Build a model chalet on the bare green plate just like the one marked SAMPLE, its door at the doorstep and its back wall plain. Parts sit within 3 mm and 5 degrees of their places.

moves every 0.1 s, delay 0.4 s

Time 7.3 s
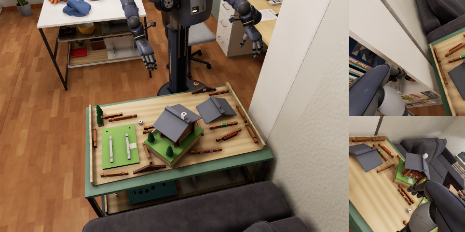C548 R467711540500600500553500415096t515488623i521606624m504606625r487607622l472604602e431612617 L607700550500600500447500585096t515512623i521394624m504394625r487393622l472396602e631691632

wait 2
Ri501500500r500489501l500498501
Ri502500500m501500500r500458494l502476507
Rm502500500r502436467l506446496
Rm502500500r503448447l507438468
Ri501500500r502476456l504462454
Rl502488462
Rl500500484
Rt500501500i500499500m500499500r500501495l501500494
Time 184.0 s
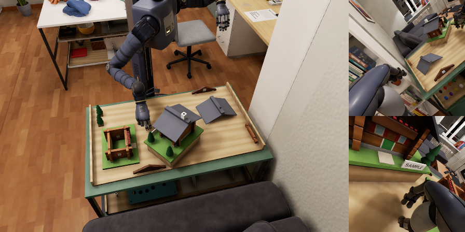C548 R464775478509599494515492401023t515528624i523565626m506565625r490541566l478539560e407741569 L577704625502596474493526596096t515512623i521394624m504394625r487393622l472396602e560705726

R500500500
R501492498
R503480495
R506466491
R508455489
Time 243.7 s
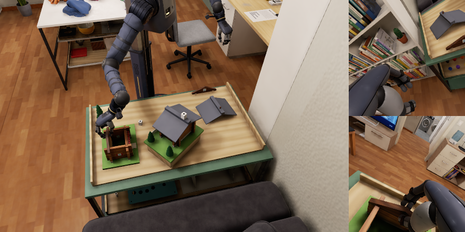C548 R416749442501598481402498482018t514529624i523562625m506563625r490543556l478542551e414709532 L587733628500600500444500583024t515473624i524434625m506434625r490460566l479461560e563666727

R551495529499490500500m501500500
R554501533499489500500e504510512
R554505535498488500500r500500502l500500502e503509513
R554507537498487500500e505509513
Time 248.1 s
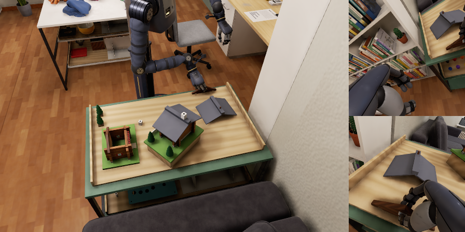C548 R551775558539592509522500403012t515532624i523560625m507559626r490540566l479539560e449730556 L587733629500600500444500583024t515473624i524434625m506434625r490460566l479461560e563666727

R499483498t502517494i499493497m499492496
R498478491500502500500r500500497l501500497
R496477482500504500500i499492497m500491497r500500497l501501497
R492471469500506499500
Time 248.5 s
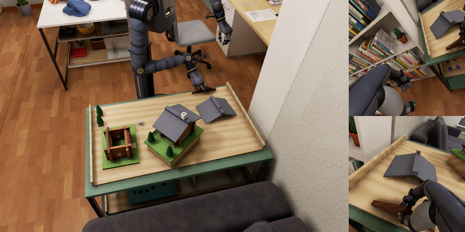C548 R551774558539592509522500403009t515533624i523558625m506557625r490540566l479539559e449730556 L587733629500600500444500583024t515473624i524434625m506434625r490460566l479461560e563666727

R489466459500509499500r500500497l500500498e494496483
R486463453500510499500r500500497l500500498e494495480
R484461451500510498500e494494480
R483461450501510498500m499492496r499501497l500501498e494494480
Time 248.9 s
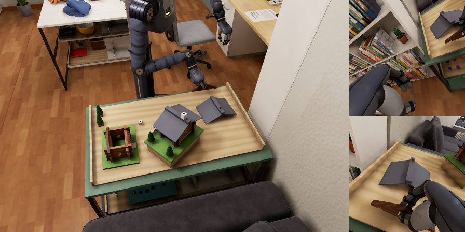C548 R550765552540591508518500402007t515535624i524557625m507557625r491540562l479540555e448730554 L587733629500600500444500583024t515473624i524434625m506434625r490460566l479461560e563666727

R482461450501511498500e495493480
R480461450500511497500e495492481
R479462450500512496500r500501499l500501499e494492481
R477464450501512496500e495492482
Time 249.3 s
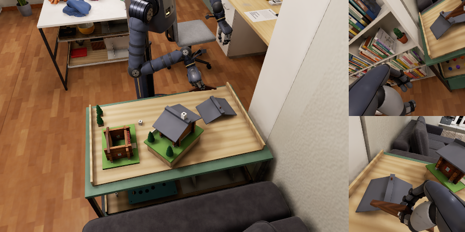C548 R544748532543590502504501400007t516535624i524557625m507557626r491540559l479540553e445728546 L587733628500600500444500583024t515473624i524434625m506434625r490460566l479461560e563666727

R476465451501513496500e496492483
R473466452500514495500t501516495r500502499e495493485
R470467452499515495500e495493487
R466470453499517496500e496494489
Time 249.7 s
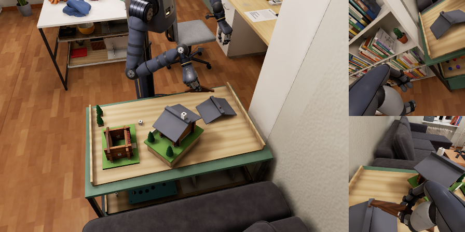C548 R536734513546589497489502401007t516535624i524557625m507556626r490541557l479541552e442725537 L587733629500600500444500583024t515473624i524434625m506434625r490460566l479461560e563666727

R463473454499518497500e497494490
R459479456499520498500e495494491
R455484458499521500500e494494491
R450492462500522503500e492494494
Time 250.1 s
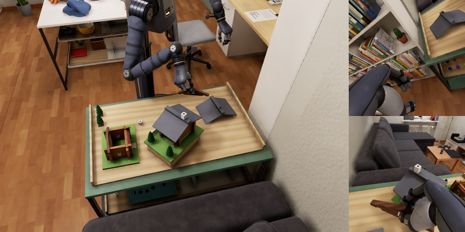C548 R523717489551585486467504406007t516535624i524557625m507556626r490543556l478541551e440721531 L587733628500600500444500583024t515473624i524434625m506434625r490460566l479461560e563666727

R447500465501522505500e489494497
R445509470502522506500e486496502
R444517474502521507500e484498506
R445525478503520507500e483500511
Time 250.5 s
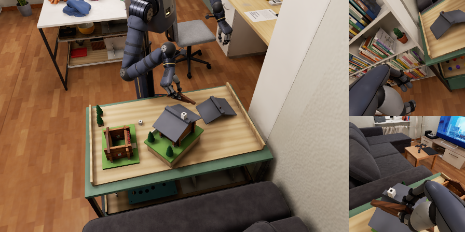C548 R504709469547583471441505419007t516535624i524557625m507556626r490543556l478541551e438719527 L587733628500600500444500583024t515473624i524434625m506434625r490460566l479461560e563666727

R446530481503518506500e483501515
R447535484503516505500e484502518
R447538486502515504500e486502518
R450540488502514504500e488503518
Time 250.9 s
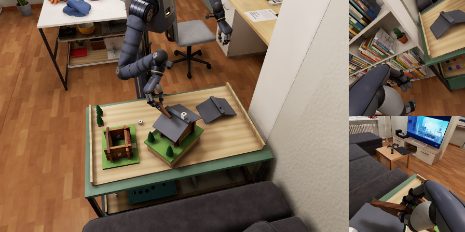C548 R479713457529588462419501441007t516535624i524557625m507556626r490543556l478541551e432717527 L587733628500600500444500583024t515473624i524434625m506434625r490460566l479461560e563666727

R453539490502513503500e492503516
R461536493501511502500e495502513
R469531495500509501500e497502510
R478524496500506501500e498502507
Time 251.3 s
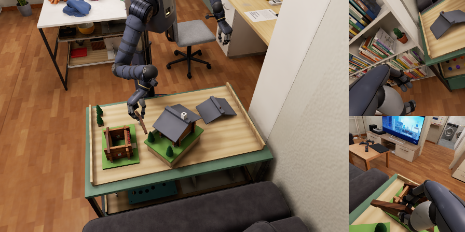C548 R456728450515591461408498462007t516535624i524557625m507556626r490543556l478541551e426718534 L587733628500600500444500583024t515473624i524434625m506434625r490460566l479461560e563666727

R487516497e498501504
R494508499
R498503500
hold
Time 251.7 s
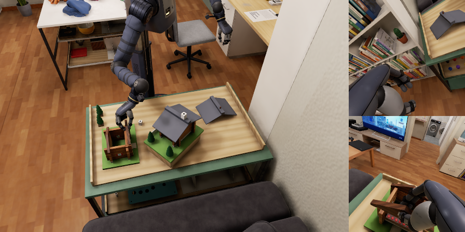C548 R440742447507592460403497476007t516535624i524557625m507556626r490543556l478541551e423719540 L587733628500600500444500583024t515473624i524434625m506434625r490460566l479461560e563666727

hold
R501501501501501500500
R502503502503502501500
R501506501
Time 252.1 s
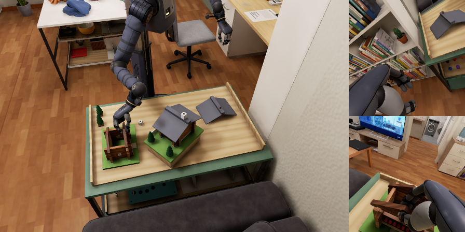C548 R437746446506592460403497477007t516535624i524557625m507556626r490543556l478541551e422719541 L587733628500600500444500583024t515473624i524434625m506434625r490460566l479461560e563666727

R500507500
R500508501
R500508501
R499507500
R499505499
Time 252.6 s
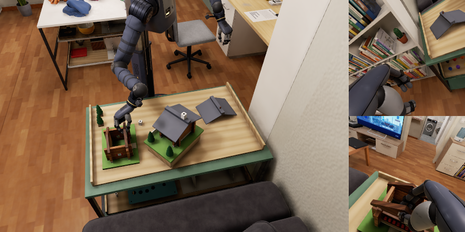C548 R438747447505593463402496479007t516535624i524557625m507556626r490543556l478541551e424719540 L587733629500600500444500583024t515473624i524434625m506434625r490460566l479461560e563666727

Rt502516494m499491495
hold
hold
R501499501t501508498i499496499m499496498
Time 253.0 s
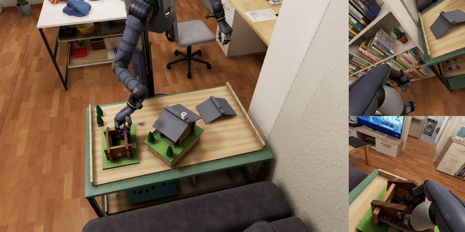C548 R438750447504593463402496479007t516535624i524557625m507556626r490543556l478541551e424720541 L587733629500600500444500583024t515473624i524434625m506434625r490460566l479461560e563666727

Rt499500500i500499500m500500501
R501499500t500498500i500501500m500501500
R501498500t500497500i500503500m500503500
Rt500497500i500504500m500504500
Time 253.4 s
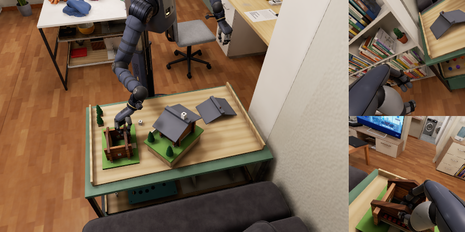C548 R438751447504593463402496479007t516535624i524557625m507556625r490543556l478541551e424720541 L587733628500600500444500583024t515473624i524434625m506434625r490460566l479461560e563666727

R500498500t500501500i500501500m500499500
R499493500t500493500i500507500m500509500r500499502l500499501
R499488501t500487500i500514500m500515499r500497503l500499504
R497485506501499500500t500488500m499515499r500498506l500499503
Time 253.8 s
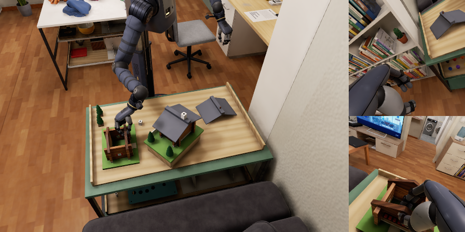C548 R438751447504593463402496479012t516532624i524558625m507558626r490543556l478541551e424720541 L587733628500600500444500583024t515473624i524434625m506434625r490460566l479461560e563666727

R493484512503498501500r500499504l501499506e488494504
R482486521506496502500r500500503e478492513
R470489529508493502500r500500502l501499504e471490523
R460497536511491503500r500500502l500500502e467487533
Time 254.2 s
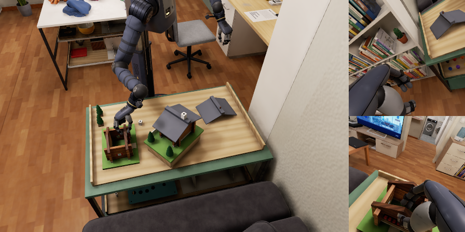C548 R438748447504593463402496479026t515526624i524566625m507567626r490542558l478541552e424719541 L587733628500600500444500583024t515473624i524434625m506434625r490460566l479461560e563666727

R453504537512490505500r500500502e466483538
R452511537513489506500r500500502l500500501e468480539
R453516535513489507500r500500502e471478538
R455519534512490508500e476478535
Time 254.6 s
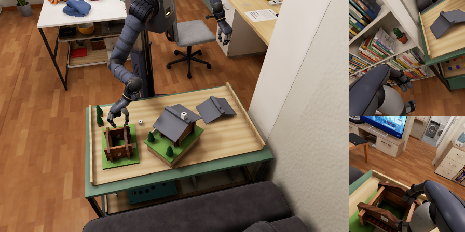C548 R431742456505595470404496473041t515519624i524575625m506575625r490540562l479539558e416716547 L587733628500600500444500583024t515473624i524434625m506434625r490460566l479461560e563666727

R459521533511491508500e481479533
R467520530508493506500e487483528
R475519525506495505500
R483516517504497503500
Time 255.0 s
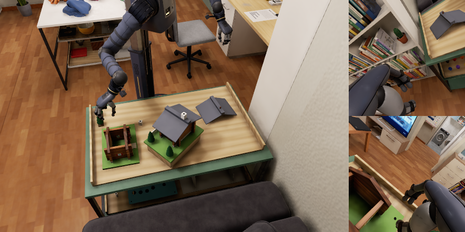C548 R410746472500599489410495457042t515519624i524575625m506575625r490540565l479539560e402708563 L587733629500600500444500583024t515473624i524434625m506434625r490460566l479461560e563666727

R490512510
R496507505
hold
R500500500500500501500
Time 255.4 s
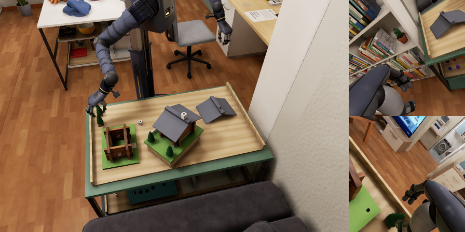C548 R395755486491600502416493446042t515519624i524575625m506575625r490540566l479539560e396701576 L587733629500600500444500583024t515473624i524434625m506434625r490460566l479461560e563666727

hold
hold
R500512500
R500524500501499499500
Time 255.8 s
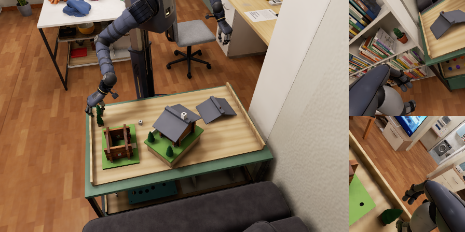C548 R393758489490599503416493445042t515519624i524575625m506575625r490540566l479539560e396700579 L587733628500600500444500583024t515473624i524434625m506434625r490460566l479461560e563666727

R500529500
R500528500500500500500t500504500i500496500m500496500e506508497
R500523500t500505500i500495500e505506497
R500514500i500495500m500496500
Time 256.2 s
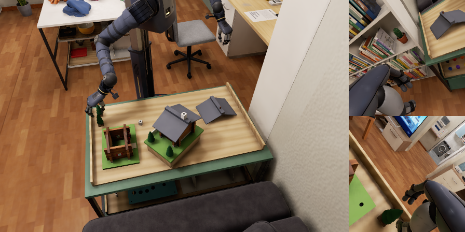C548 R392760489489599503417493445042t515519624i524575625m506575625r490540566l479539560e397701578 L587733629500600500444500583024t515473624i524434625m506434625r490460566l479461560e563666727

R501506500t500504500i500495500m500496500
R500502500t499504500i500495500m500496500
Ri500495500m500496500
Rt500504500i500495500m500496500
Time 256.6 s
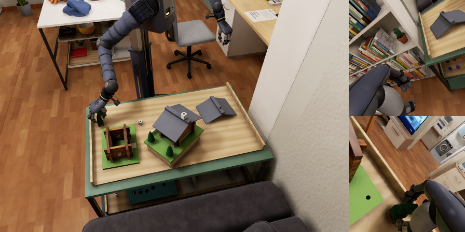C548 R392771489490599504417494445038t515520624i524573625m506574625r490540566l479539560e399704577 L587733628500600500444500583024t515473624i524434625m506434625r490460566l479461560e563666727

Rt500504500i500495500m500496500
Rt500499500i499500500m500496500
Rt500501500i499498500m500501500
Rt501509498i499495499m500498499l500500499
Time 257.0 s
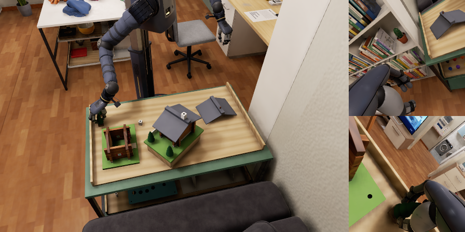C548 R393773489490599504417494445026t515526624i524566625m506568625r490540566l479539560e400705577 L587733629500600500444500583024t515473624i524434625m506434625r490460566l479461560e563666727

Rt502518496i499491498m500495498r500500497l500500497
Rt502522493i498489496m500491496l501500497
Rt502520494r500500497
Rt502520494i498487496m499490497r500500497l501501498
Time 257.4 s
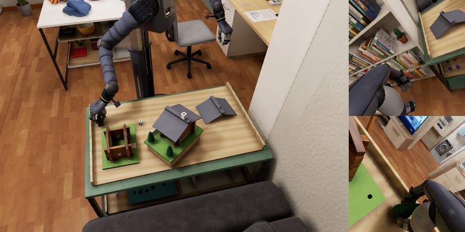C548 R393773489490599504417494445024t515525625i524564626m506565625r490540566l479539560e400705577 L587733629500600500444500583024t515473624i524434625m506434625r490460566l479461560e563666727

R500499500l501500498
R500492500r500500497l500500498
R500486500i498488496r500500497l500500498
R502486498
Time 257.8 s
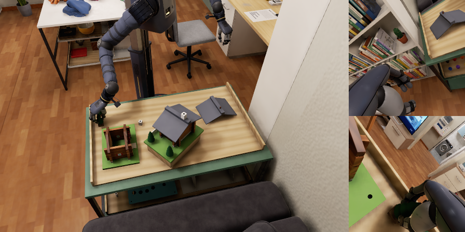C548 R393773489490599504417494445020t514529624i524563626m507565625r490540563l479539557e400705577 L587733628500600500444500583024t515473624i524434625m506434625r490460566l479461560e563666727

R506489493500499500500m500491496r500501497l500501498
R512491483500497500500
R518494474500494500500
R521499472500492500500r499501499l500501499e500503475
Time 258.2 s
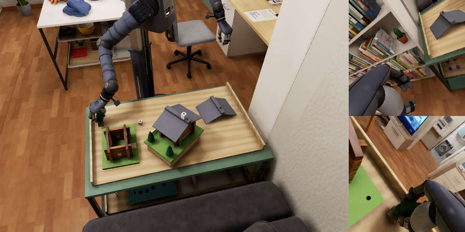C548 R393771489490599504417493445020t514529624i524562626m506564625r491540560l479539555e399704578 L587733628500600500444500583024t515473624i524434625m506434625r490460566l479461560e563666727

R520503475500492500500e501502477
R515505481500494500500
R510505488500496500500r500502499l500501499
R505503494
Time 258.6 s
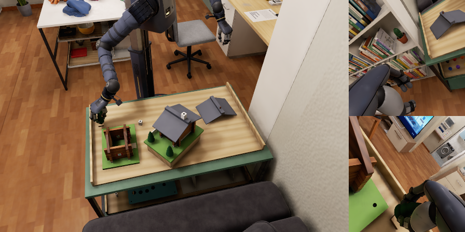C548 R396766484490599503419493442020t514529624i524562626m506564625r491541557l479540552e399705572 L587733629500600500444500583024t515473624i524434625m506434625r490460566l479461560e563666727

hold
hold
hold
hold
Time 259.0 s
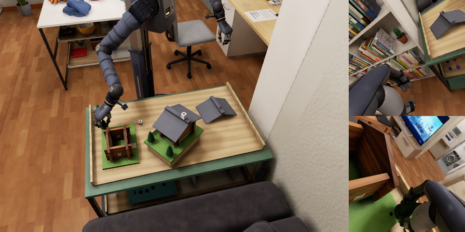C548 R404768474489599502425493434020t514529624i524562626m506564625r490542556l478542551e400706564 L587733628500600500444500583024t515473624i524434625m506434625r490460566l479461560e563666727

R504500503493500505500
R507501506487500509500
R507504508485500510500e511510519
R506506507486500509500e506505513
R504506504491500505500e500500504
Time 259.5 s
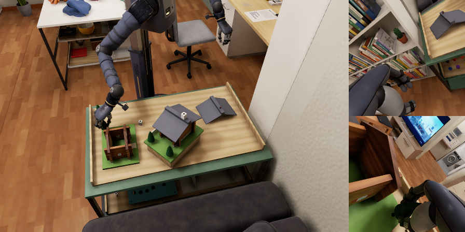C548 R404768473489599502426493434020t514529624i524562626m506564625r490543556l478542551e400706564 L587733629500600500444500583024t515473624i524434625m506434625r490460566l479461560e563666727

R501505501e497497498
R500504500e498498498
R501502502e499500500
R502500503e500500502
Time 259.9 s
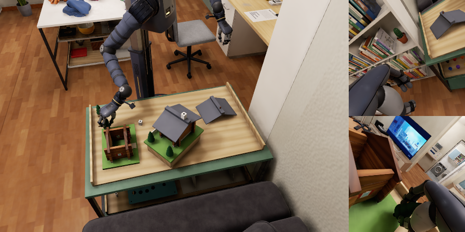C548 R407770475475595481428469438020t514529624i524562626m506564625r490543556l478542551e404710570 L587733629500600500444500583024t515473624i524434625m506434625r490460566l479461560e563666727

R502501503501500500500e500500501
R499500498506500496500
R495500493512500492500e496497488
R493501490515500491500t504520494m500490496
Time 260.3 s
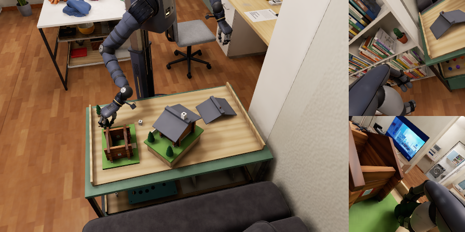C548 R407771476474595480428467438020t514529624i524562626m506565625r490543556l478542551e403709570 L587733628500600500444500583024t515473624i524434625m506434625r490460566l479461560e563666727

R493501491514500491500
R495502494509500494500
hold
hold
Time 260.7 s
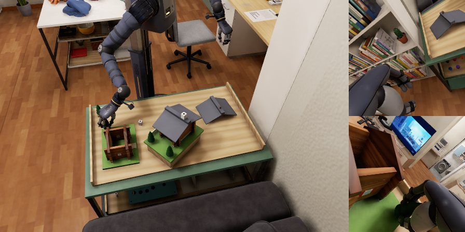C548 R406771475482598491426480435019t514529624i524562625m506564625r490543556l478542551e402708568 L587733629500600500444500583024t515473624i524434625m506434625r490460566l479461560e563666727

hold
hold
R500504500t504515496i498492498m500493497
R500505500t501505499i499497499m500497499
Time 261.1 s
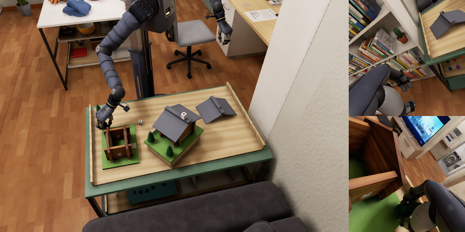C548 R405771473489599502426493434019t514529624i524562625m506564625r490543556l478542551e400706562 L587733629500600500444500583024t515473624i524434625m506434625r490460566l479461560e563666727

R499506500t500499500i500501500m500501500
Rt500498500i500502500m500502500
Rt500497500i500503500m500504500
Rt500497500i500504500m500504500
Rt501491500i500512500m500510500r500498504l501498503
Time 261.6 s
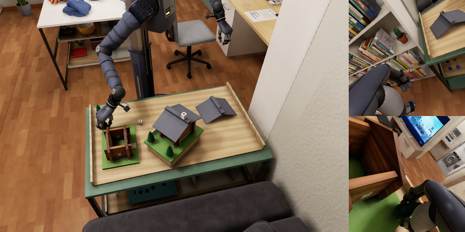C548 R405771473489599501426492434020t514528624i524562626m506565625r490543556l478542551e400706562 L587733629500600500444500583024t515473624i524434625m506434625r490460566l479461560e563666727

Rt502491500i499512499m500510500r500499503l500499503
Rt502494500m500507500r500498507l500499504
Rt501499500i499501500m500501500r500499504l500499502
Rt500502500m500498500l501497504
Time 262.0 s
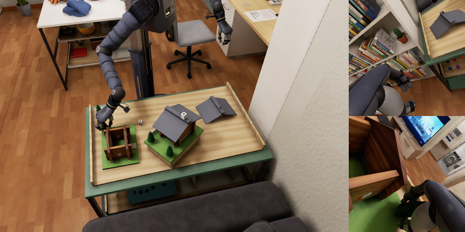C548 R405772473489599502426493434028t513524624i524566626m506568625r490543556l478542551e400707562 L587733628500600500444500583024t515473624i524434625m506434625r490460566l479461560e563666727

Rr500500502l501498503
Rm500498500r500500502l501499503
Rr500500502
R500492500r500500502
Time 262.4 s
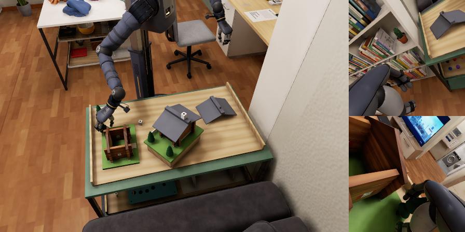C548 R405772473488599502425492434047t515516624i524578625m506578625r490541561l478541555e401707563 L587733629500600500444500583024t515473624i524434625m506434625r490460566l479461560e563666727

R500479500l500501501
R500467500
R500460500e488487499
R500463500r500499501e489487498
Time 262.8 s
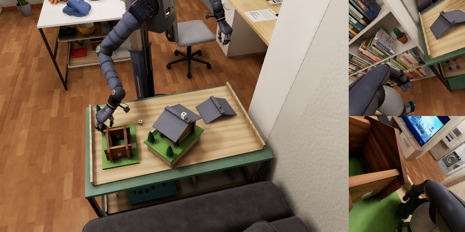C548 R405772473488599501425492434043t515518624i523576626m506576625r490541564l479538558e401707563 L587733629500600500444500583024t515473624i524434625m506434625r490460566l479461560e563666727

R501473500e493490498
R501485500
R500494499
hold
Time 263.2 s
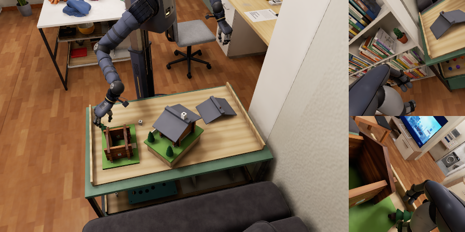C548 R405762473489599501425492434042t515518624i523576626m506575625r490541566l479539559e397703563 L587733628500600500444500583024t515473624i524434625m506434625r490460566l479461560e563666727

hold
hold
R499501500t500501500i500499500m500499500
R493504497499501501500t500509500i500490500m500491500
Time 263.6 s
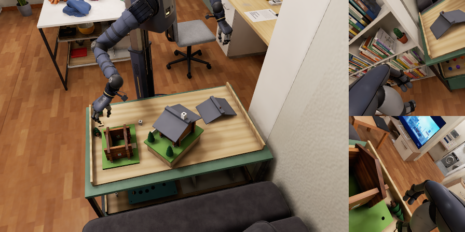C548 R405752473488599501426492434042t515518624i523576626m506575625r490540566l479539559e395700563 L587733629500600500444500583024t515473624i524434625m506434625r490460566l479461560e563666727

R487509493497501502500t500503500i500498500m500499500r500500499
R485518490492503503500t501510498i500495499m500496499r500501498l500500499
R487525490489505505500t500504500i500494500m500495500r500501500l500499500
R490528492489505505500i500495500m500495500
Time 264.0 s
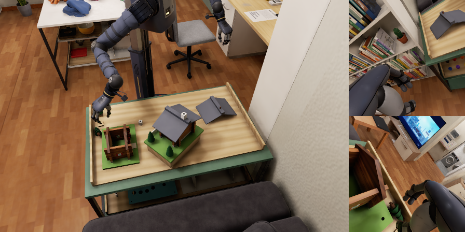C548 R405752473488599501426492434042t515518624i523576626m506575625r490540567l479539559e395700562 L587733629500600500444500583024t515473624i524434625m506434625r490460566l479461560e563666727

R494527494491504504500t499501501i500496500m500496500r500500501l500500501e513514502
R497521496494503502500t500501500m500499500e508510500
R498514498t501509498i500495499m500496499r500500498l500501499
R499508500t500502500i500498500m500498500r500499500l501500500
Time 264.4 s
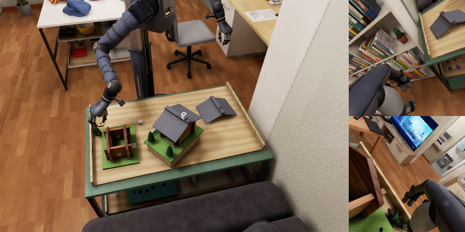C548 R399759469483598493423482438027t516527624i523569625m506569625r490541565l479539559e398704563 L587733628500600500444500583024t515473624i524434625m506434625r490460566l479461560e563666727

Rt500505499i500498500m500498500r500500499l501500499
Rt499497501i500502501m500501501r500500501l500500501
Ri500501500m500500501
R500500500
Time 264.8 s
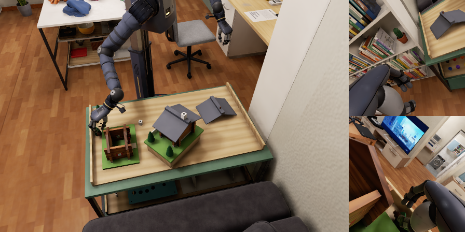C548 R397768467480597485421474444020t515530624i523564625m506565625r490541566l478539560e402709563 L587733628500600500444500583024t515473624i524434625m506434625r490460566l479461560e563666727

R499504499499499500500t500499500
R498508498
R497512499499500500500
R498512498
R498512498
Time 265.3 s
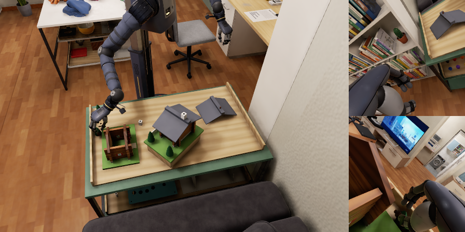C548 R397769467479597484422474444019t515530624i523563625m506564626r490540566l478539560e402709563 L587733629500600500444500583024t515473624i524434625m506434625r490460566l479461560e563666727

R498510498
R498507499
R499504499
hold
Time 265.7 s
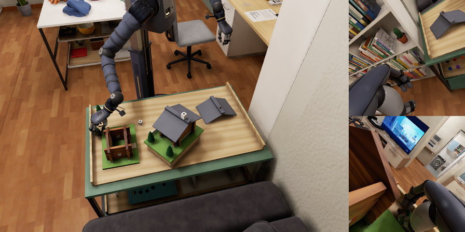C548 R396774466480596483422474444019t515530624i523564625m506564626r490540566l478539560e404710563 L587733629500600500444500583024t515473624i524434625m506434625r490460566l479461560e563666727

hold
R500500500t500504500i500497500m500495499
Ri500496500m500494499
Rt500504500i500496500
